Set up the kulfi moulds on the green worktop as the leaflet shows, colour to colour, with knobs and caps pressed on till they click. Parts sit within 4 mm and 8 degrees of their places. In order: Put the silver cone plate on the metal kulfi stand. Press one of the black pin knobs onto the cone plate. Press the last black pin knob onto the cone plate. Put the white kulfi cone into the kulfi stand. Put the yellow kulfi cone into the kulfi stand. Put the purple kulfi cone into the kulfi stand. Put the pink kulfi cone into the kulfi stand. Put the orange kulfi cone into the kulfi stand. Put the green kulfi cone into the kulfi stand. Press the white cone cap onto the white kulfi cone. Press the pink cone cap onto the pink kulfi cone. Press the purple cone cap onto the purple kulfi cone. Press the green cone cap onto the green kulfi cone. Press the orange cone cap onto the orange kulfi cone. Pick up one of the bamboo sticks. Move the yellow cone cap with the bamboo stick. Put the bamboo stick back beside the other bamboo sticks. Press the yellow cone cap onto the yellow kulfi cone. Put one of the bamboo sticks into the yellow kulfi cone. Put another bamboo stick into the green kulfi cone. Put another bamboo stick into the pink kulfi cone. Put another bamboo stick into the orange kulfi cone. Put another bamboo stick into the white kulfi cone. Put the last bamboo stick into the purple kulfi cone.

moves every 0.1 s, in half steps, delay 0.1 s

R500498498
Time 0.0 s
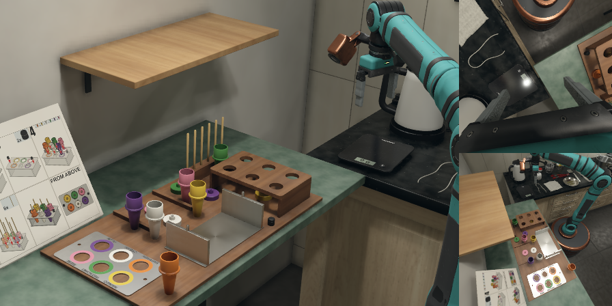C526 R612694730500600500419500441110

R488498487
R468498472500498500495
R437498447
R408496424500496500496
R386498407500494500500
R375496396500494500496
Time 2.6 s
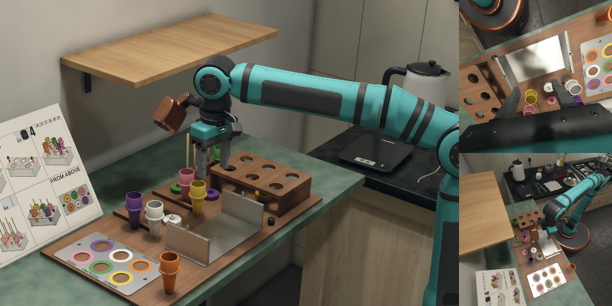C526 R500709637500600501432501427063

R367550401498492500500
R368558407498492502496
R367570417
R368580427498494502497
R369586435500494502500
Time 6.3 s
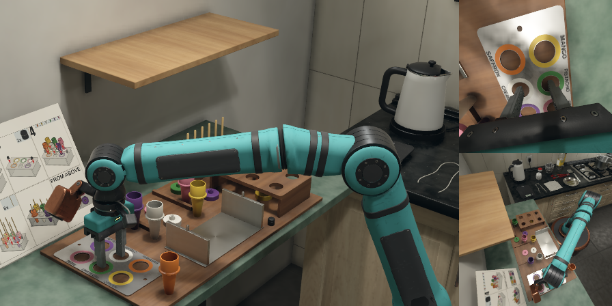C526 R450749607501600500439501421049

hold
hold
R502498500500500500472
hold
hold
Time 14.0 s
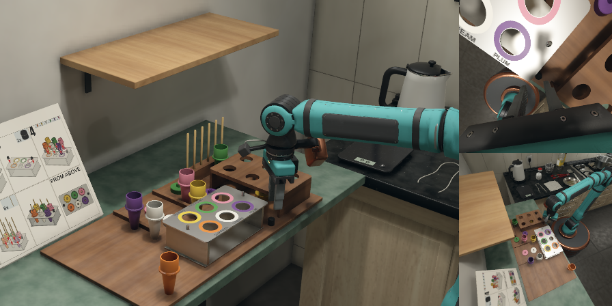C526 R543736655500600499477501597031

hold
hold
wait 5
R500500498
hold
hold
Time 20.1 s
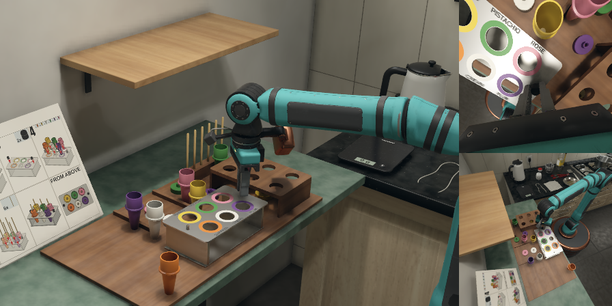C526 R523729658500600500478500597017

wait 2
R502502500
R502508500
R502510500
R502514500
hold
R502512500
R502502500
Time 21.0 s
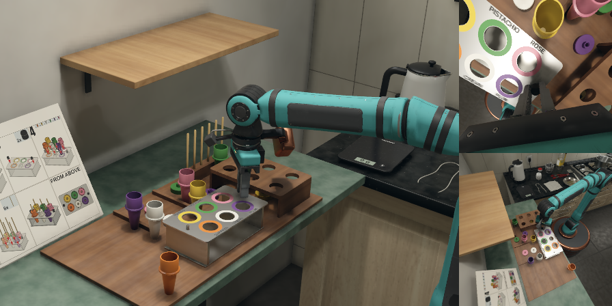C526 R523730658499600500478500597017

R502494500
hold
R502492498
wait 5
R502494500
R502498500500500500511
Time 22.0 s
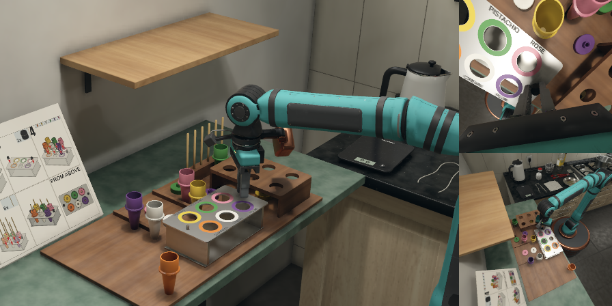C526 R523730658500600500478500597017

hold
hold
hold
hold
hold
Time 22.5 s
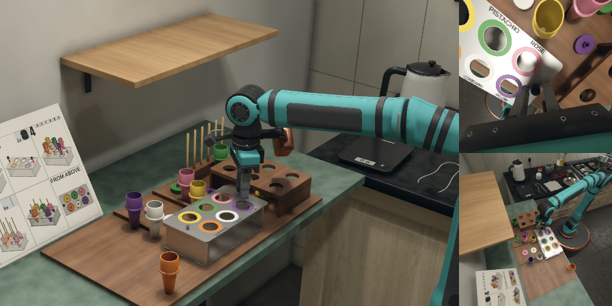C526 R523730658500600500477500597028

R504480498
R504462500
R504450500
R507448505498498500500
R523448521494488503500
R543448543489476505500
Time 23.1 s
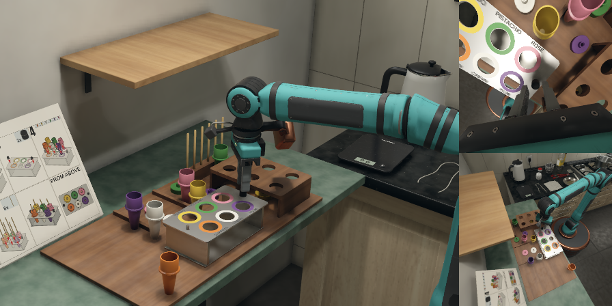C526 R524723658500600500477500597028

R569452570483462508500
R587456590477450511500
R599464603476444515500
R603468606476440517500
R606478608476440521500
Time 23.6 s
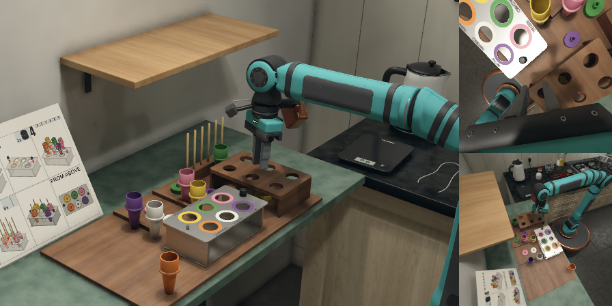C526 R537715674495599486450510586028

R607494606477438523500
R605522602475438527500
R600548597477438529500
R593572586478442531500
R585586574482446530500
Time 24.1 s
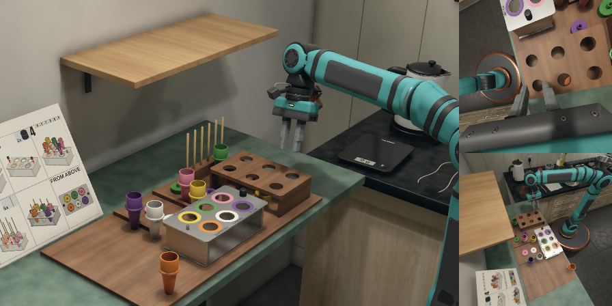C526 R557717694489593466418511556028

R569584558485456526500
R553576542488464522500
R531560520492478515500
R515548504495486509500
R503544490
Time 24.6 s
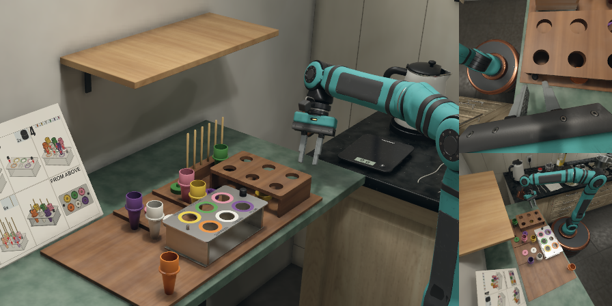C526 R568732704485587453405501531028

R496542480
R496534482
R497518488
hold
hold
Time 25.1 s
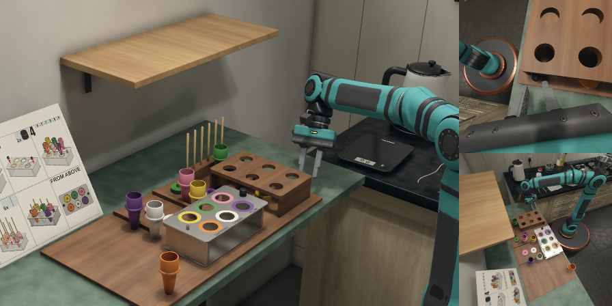C526 R568739702485586452404500529028

hold
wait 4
R496516486
R491534477
R488546471
R491542473
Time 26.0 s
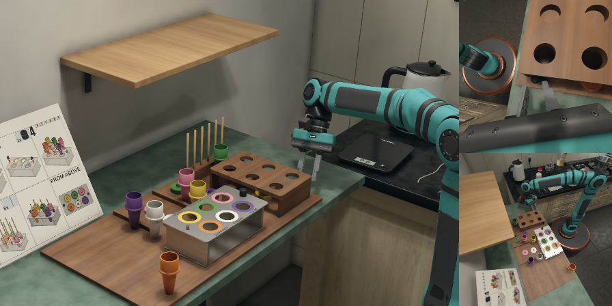C526 R567743700485586452404500530028

R494528483
hold
hold
hold
R502498498502500500480
hold
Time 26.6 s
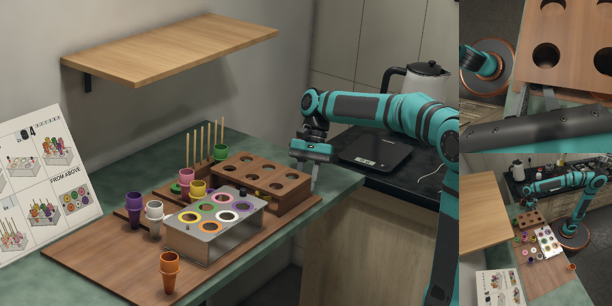C526 R566747698485587452404500530028

hold
hold
R500498498
hold
hold
